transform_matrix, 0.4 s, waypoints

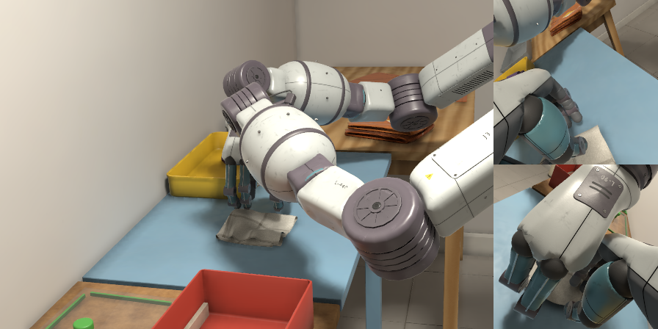R 742 -112 54, 0 -1 -100, 17 99 -1, 26, tips 21 35 153, 30 81 154, 6 81 155. L 665 -101 55, 0 1 -100, 19 98 1, 26, tips 21 -35 153, 30 -81 154, 6 -81 154. Base. Camera 489 1359 645, 16 -93 -33, -99 -14 -6
right matrix: -0.986 0.168 -0.004 0.742 0.168 0.986 -0.008 -0.112 0.003 -0.009 -1.000 0.054; gripper: 0.026; thumb: 0.021 0.035 0.153; index: 0.030 0.081 0.154; middle: 0.006 0.081 0.155
left matrix: -0.982 0.190 0.004 0.665 0.190 0.982 0.010 -0.101 -0.002 0.010 -1.000 0.055; gripper: 0.026; thumb: 0.021 -0.035 0.153; index: 0.030 -0.081 0.154; middle: 0.006 -0.081 0.154
base: 0.000 0.000 0.000

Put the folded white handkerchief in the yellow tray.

right matrix: -0.986 0.168 -0.004 0.742 0.168 0.986 -0.008 -0.113 0.003 -0.009 -1.000 0.050; gripper: 0.029; thumb: 0.021 0.033 0.153; index: 0.030 0.083 0.154; middle: 0.006 0.083 0.154
left matrix: -0.982 0.187 0.001 0.665 0.187 0.982 0.010 -0.101 0.001 0.010 -1.000 0.051; gripper: 0.029; thumb: 0.021 -0.033 0.153; index: 0.030 -0.083 0.154; middle: 0.006 -0.084 0.154
